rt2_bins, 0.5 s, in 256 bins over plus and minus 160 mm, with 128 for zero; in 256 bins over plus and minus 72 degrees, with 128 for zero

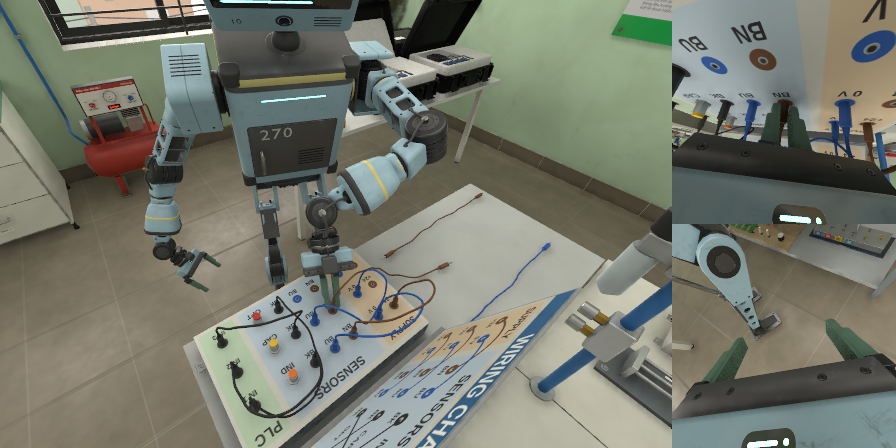R 75 -374 481, 27 63 -73, 90 -44 -5, 110. L 582 -25 897, 63 -5 -77, 9 100 1, 12. Base. Camera 952 -153 1512, -69 24 -69, 31 95 3

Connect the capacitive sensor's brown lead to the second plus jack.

0 128 128 128 128 128 128 0 122 129 135 128 128 128 189 128 128 128
